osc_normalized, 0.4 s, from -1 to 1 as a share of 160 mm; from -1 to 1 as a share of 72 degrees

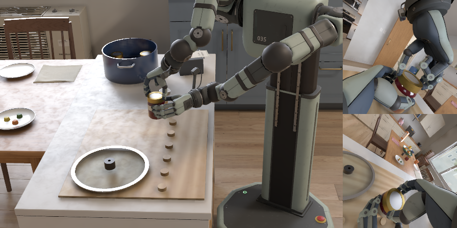R 490 -244 1018, 3 -1 -100, -5 -100 1, 49, tips 10 11 104, 21 72 106, 5 72 105, -8 36 47. L 491 -242 985, 35 -93 -14, -94 -35 -1, 51, tips 13 -7 104, 18 -70 105, 4 -71 105, -11 -71 102. Base. Camera 1677 671 1792, -71 -51 -49, -56 82 -5

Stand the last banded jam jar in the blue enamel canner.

[-0.002, 0.002, 0.000, -0.001, 0.001, 0.112, 0.15, 0.007, 0.001, 0.000, 0.000, 0.000, 0.000, 0.000, 0.000, 0.000, 0.000, 0.000, 0.000, 0.002, 0.002, -0.002, 0.000, 0.000, 0.000, 0.05, -0.015, 0.257, 0.079, 0.006, -0.143, 0.026, 0.004, -0.082, 0.021, -0.001, -0.037, 0.003, 0.000, 0.000, 0.000]
